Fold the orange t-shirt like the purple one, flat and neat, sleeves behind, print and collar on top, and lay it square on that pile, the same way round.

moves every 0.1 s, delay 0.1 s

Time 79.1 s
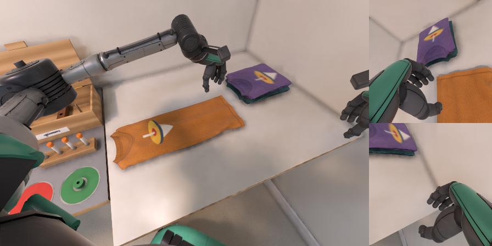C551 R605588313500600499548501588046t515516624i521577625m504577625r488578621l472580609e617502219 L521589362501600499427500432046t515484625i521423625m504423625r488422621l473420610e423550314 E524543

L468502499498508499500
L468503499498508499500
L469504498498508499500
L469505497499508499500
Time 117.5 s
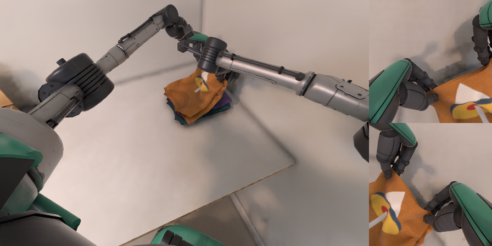C551 R533590372509596527559473576002t514539625i520555626m504556626r488548622l472550609e570544274 L520590400517599499414514451003t515465625i520446627m503448626r488453622l472451609e448552319 E524543

R508516503 L508516503501500499500m501509496
R507514502 L507513503
R505511502500500499500e499512498 L505510502t502476491
R504507501e498512499 L504507501500499499500i500515494
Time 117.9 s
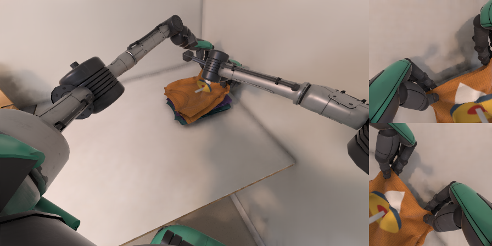C551 R536597373510596528559472576002t514539625i520555626m504556626r488548622l472550609e570548274 L523596402518598500414515451003t515466625i520446627m503448626r488453622l472451609e453553319 E524543

R502505500 L502504500
hold
hold
Li496513495
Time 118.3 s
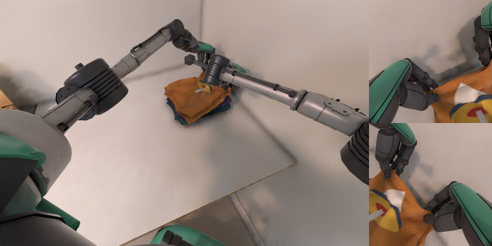C551 R537598374511596528559472576002t514539625i520555626m504556626r488548622l472550609e570550274 L524598402519598500415516450003t516466625i524447626m503448626r488453622l472451609e453554319 E524543

hold
hold
hold
Li499515494
R501500500501501499500 L501501501500501500500
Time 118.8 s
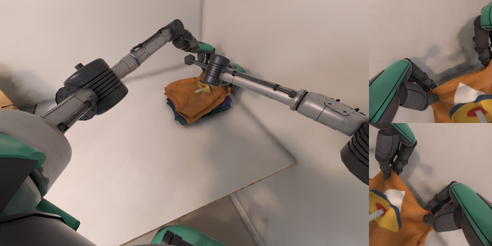C551 R537598374511596528559471576002t514539625i520555626m504556626r488548622l472550609e570550274 L524598402519598500415516450003t515465625i520447627m503448626r488453622l472451609e453554319 E524543

R502501500 L502502501
R503503500501501498500 L504503501500501499500
R504504501501501498500 L504504501
R504504501502501498500 L504504502500500499500
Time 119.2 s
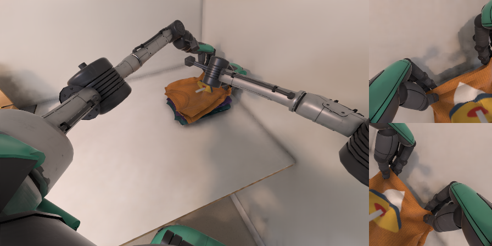C551 R538599374513595529559469575002t514539625i520555627m504556626r488548622l472550609e569550274 L525599402519598499414517451003t515465625i520447626m503448626r488453622l472451609e456554319 E524543

R504504501502501498500 L503504502500500499500
R504504501502501498500 L503504501
R503505500501501498500 L503505501500501499500
R502505500501501498500 L503505501
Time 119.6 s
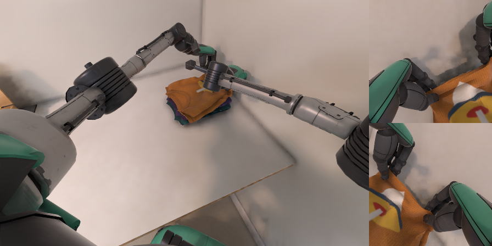C551 R540601375516594531559466573002t514539624i520555627m504556626r488548622l472550609e569551274 L526601403521598499414518452003t515465625i520447626m503448626r488453622l472451609e460553319 E524543

R502505500501501498500e496508499 L503505501500501499500
R502506500502501498500e497511498 L502505501501500499500
R502504500501501498500e497508499 L502504500
R501502500 L500503500500500499500
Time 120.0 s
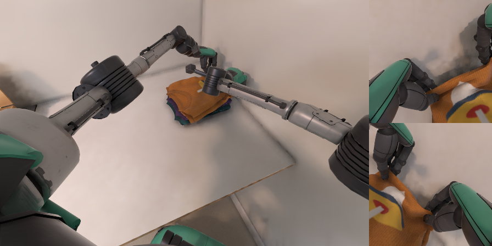C551 R540603375519593532559463571002t514539624i520555627m504556626r488548622l472550609e567554273 L527604403522598500414519452003t515465625i520447626m503448626r488453622l472451609e462553318 E524543

hold
hold
hold
Ri500485495 L500499500t502477492i500514495
R500499500t502512495i500492497m500498498r499505500l499505501 L500498500t502485495i500507497m501502498r499495500l499495501
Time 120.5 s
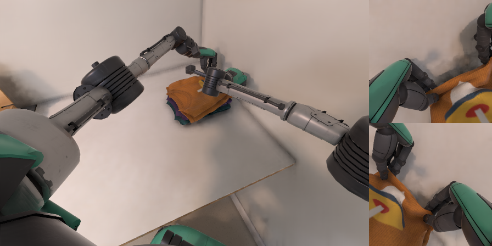C551 R540603375519593532559463571002t515539624i521555627m504556626r488548622l472550609e567554273 L527604404523597499414520452003t515465625i521446627m503448626r488453622l472451609e463553318 E524543

R500498500t501498499i500504499m500505499r499514501l499510501 Lt501498498i500496499m501493499r500490500l499488501
Rt500490500i499510499m500509500r500517500l500515500 L500498500t500505499i499490500m501489499r499479502l500485500
R500498499t500488500i500511499m500509500 L500498500t500506499i499492498m500487499r500485501l500488500
R500497499t500489501i500509499r501507499l501506499 L500497499t500507500i500488498r500491500l501494499
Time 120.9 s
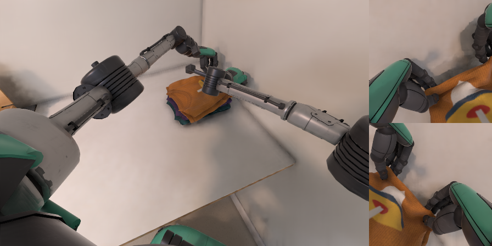C551 R540603375519593532559463571016t515532624i521563626m504564625r487563622l472563610e567554273 L527603404523597499414520452015t515469624i521440626m504438625r487435623l472437610e463553318 E524543

R500495500t500495500i500503499m500502500l501504500 L500496499t500504500i500494499m500496500l501495500
R500494500t500499500r500501500 L499494500t500501500i501497500
R500492500t500501500i500498500 L500491500i500501501m500501500
R500491499l500501500 L500490499
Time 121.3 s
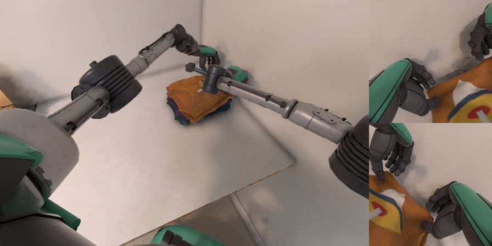C551 R541601375519593532559463571023t515528624i521566625m504566625r488566622l473567610e568553273 L527601404523597499414520452023t515472624i521434625m504434625r487434622l473432610e461552319 E524543

R499489499 L500489499
R499487499 L499488499
R498485499 L498485499
R498485499 L498485499
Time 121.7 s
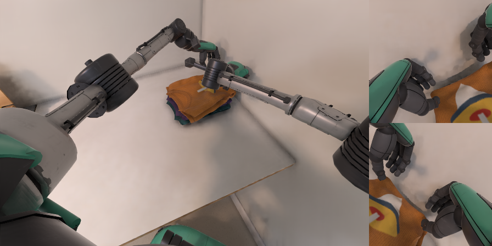C551 R540596374519593532559463571022t515528624i521565625m504566625r488566622l473568609e569551273 L527596403522597499414519452023t515472624i521435626m504434625r487434622l473432610e459552319 E524543

R497486499 L497486499
R497487498500500501500 L496487498500500501500
R494485496499499502500 L493485497500500502500
R490482494499499503500 L489481496499500502500e483492502
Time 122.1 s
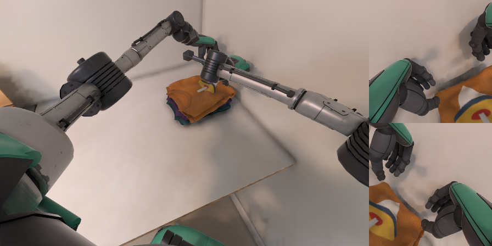C551 R539590374518593532559464572022t515528624i521565625m504566625r488566622l473568609e570550274 L525590403521598499414518452023t515472624i521435626m504434625r487434622l473432610e455551319 E524543

R484479492498498503500 L483478494499500503500
R479478490498498503500e499489502 L478478492499500503500
R475479488498497504500e498486503 L475479490499500503500
R474481487498498504500e497482503 L473481489499500503500
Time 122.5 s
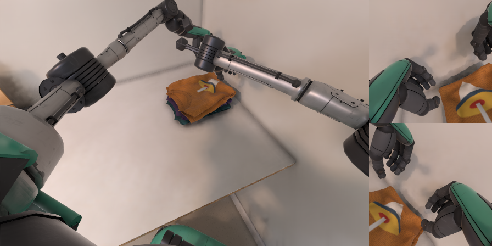C551 R531582370513595530559468574022t515528624i521565625m504566625r488566622l473568609e570545274 L517582400517599498413514452023t515472624i521435626m504434625r487434622l473432610e444548320 E524543

R474483486498498504500e495484503 L472482489499500503500
R473485486497498504500 L471485489499500503500
R472486486497497504500e492491502 L471486489499500503500
R471488486497498504500e490486503 L471488488499500503500
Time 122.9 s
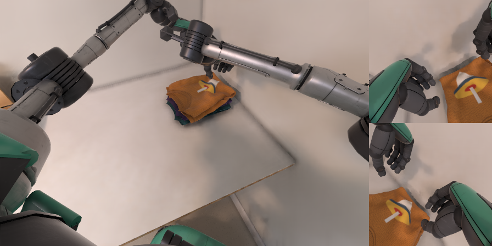C551 R520576364507596527558474577022t515528624i521565625m504566625r488566622l473568609e567541276 L505576396513599498413510452023t515472624i521435626m504434625r487434622l473432610e433547318 E524543

R472488485498498504500e491486503 L470488488499500504500
R471489484498498504500e491490502 L469489488499500504500
R472489484498498504500e490487502 L469489489499500503500
R471490484498497504500e489486502 L470491488498500503500
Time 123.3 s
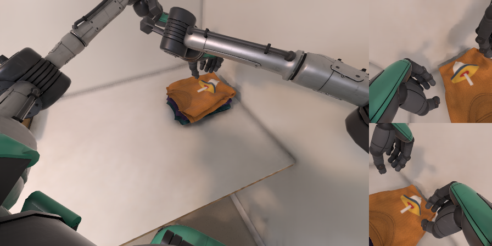C551 R508572358501597524557480579022t515528624i521565625m504566625r488566622l473568609e564535276 L493571391508600497413506451023t515472624i521435626m504434625r487434622l473432610e423545314 E524543

R471491484498497504500e488491502 L470491488499500503500
R472493485497498504500e487491501 L470492488499500503500
R475494486498498503500e488489501 L473493490499500503500
R479494488498498503500e491489500 L477494491499500503500
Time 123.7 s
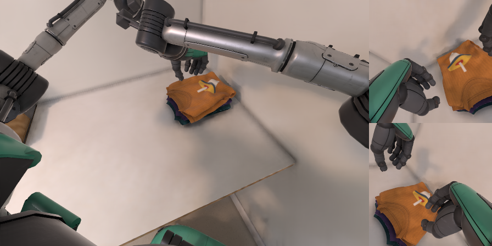C551 R497569351495598521556485582022t515528624i521565625m504566625r488566622l473568609e559531277 L481568386504600496413502451023t515472624i521435626m504434625r487434622l473432610e414544310 E524543

R484496490 L483496493
R489497494499499502500 L488497495499500502500
R494499496 L494499497
hold
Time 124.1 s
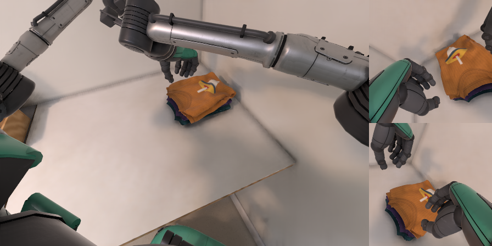C551 R491568348492598520555487583022t515528624i521565625m504566625r488566622l473568609e557530277 L475567384502600495413499451023t515472624i521435626m504434625r487434622l473432610e411543308 E524543

hold
hold
hold
Lt504498500i501495500m500499500
Lt528485497i502474500m500487504r500495501l500499500
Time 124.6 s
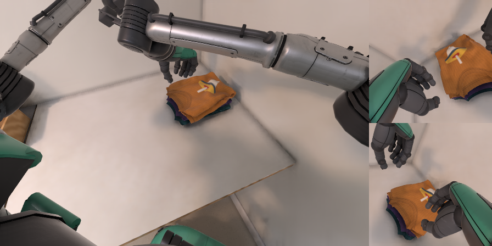C551 R491568348492598520555487583022t515528624i521565625m504566625r488566622l473568609e557530277 L475567384501600495413499451023t516472624i521434626m504434625r487434622l473432610e411543308 E524543

Lt547467485i503452494m500464504r498473502l496489500
Lt546450469i504440481m500435493r496444493l493476496
Lt521443457i504451476m501428475r496433478l489458485
Lt497453462i503469478l491460480
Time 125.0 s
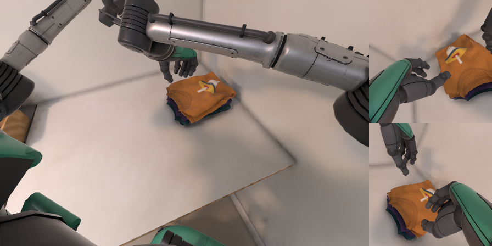C551 R491568348492598520555487583022t515528624i521565625m504566625r488566622l473568609e557530277 L475567384501600495413499451038t569425597i525372611m504371622r484381618l466408606e411543308 E524543

Li501485487l495473483
Li501493493m500493492r499491491l499490492
Lt494496498r500495494l499493493
R500499498 L501501500i500499498r500496496
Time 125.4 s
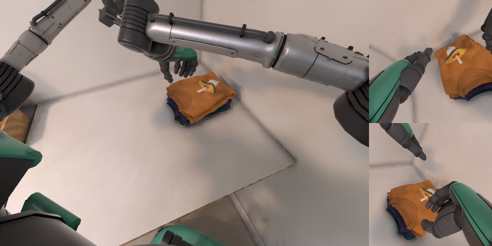C551 R491568348492598520555487583022t515528624i521565625m504566625r488566622l473568609e557530277 L475567384501600495413499451030t558397574i527356597m504348603r482357599l461381589e411543308 E524543

R501498495500500499500 L504502499501500499500m500499499
R501496489499499499500e506494499 L509504499502500498500l500499499
R501495483499499499500e506487499 L512506498502500497500
R501494479498498498500e507484498 L516509498502500496500
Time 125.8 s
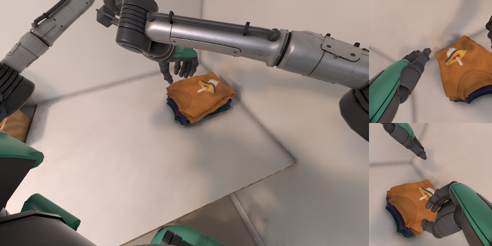C551 R492567344493598519554487583022t515528624i521565625m504566625r488566622l473568609e559527276 L478569384504600497413502451030t556396574i527356596m504347602r483355597l460377585e411544308 E524543

R502494477498498497500 L519511497503500495500i500500501
R502493476498498498500e507489498 L521515496504500495500
R502494476498498498500e509484496 L521517495504500495500
R501494476498498498500e507484496 L521518494504500494500
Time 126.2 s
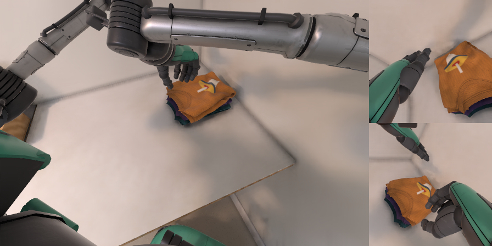C551 R493564335496598517551487585022t515528624i521565625m504566625r488566622l473568609e562521275 L486575382510599501413510451030t556396574i527356597m504347602r483355597l460377585e410547307 E524543

R500494476497498498500e505485496 L521518494504500494500
R500495476497498498500e504482495 L520519494504500494500
R500495475498498497500e503483495 L520520494504500494500
R500496476498498497500e503485495 L519521494504500494500
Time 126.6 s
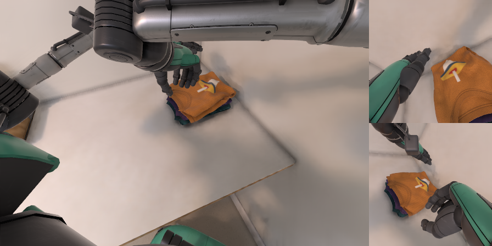C551 R493563325499599514548488587022t515528624i521565625m504566625r488566622l473568609e564515273 L495582380518598507414519452030t556396574i527356597m504347602r483355597l460377585e409550305 E524543

R500496477498498498500e502483494 L519521494504500495500
R500497481498498498500e501483494 L519522494504500495500
R499498485 L518523494504500494500
R499498491 L517522494504500494500
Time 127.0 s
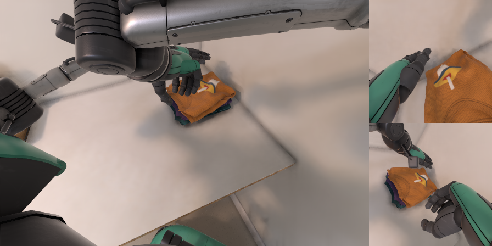C551 R493562317501599512546488588022t515528624i521565625m504566625r488566622l473568609e565509272 L503592378526596512416528453030t556396574i527356597m504347602r483355597l460377585e409555304 E524543

R500499496499500500500 L516523494504500494500
L516523495504500495500
L515525495504500495500
L514525495504500495500
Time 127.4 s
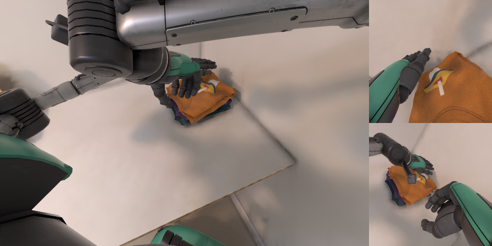C551 R493561316501599512546489588022t515528624i521565625m504566625r488566622l473568609e565509271 L510601377533593517419537455030t556396574i527356597m504347602r483355597l460377585e411560303 E524543

L512525495504500494500
L510522496503500495500
L507520498503500496500
L505516498502500497500
